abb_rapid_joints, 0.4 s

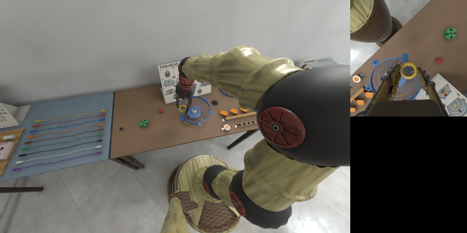R joints -8 -9 23 110 2 56 -137, 451 71 202, 0 3 -100, 58 82 2, 50. Torso joints 113. Base. Camera 41 182 789, 51 -8 -86, -15 -99 0
MoveAbsJ [-8.4,-9.5,22.7,110.2,1.8,56.3,-137.3], vmax, fine, tool0;
g_MoveTo 49.8;
Set_torso [112.8];
Set_base [0.0,0.0,0.0];

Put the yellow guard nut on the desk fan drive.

MoveAbsJ [2.5,-6.2,22.6,106.9,0.3,56.5,-162.5], vmax, fine, tool0;
g_MoveTo 40.9;
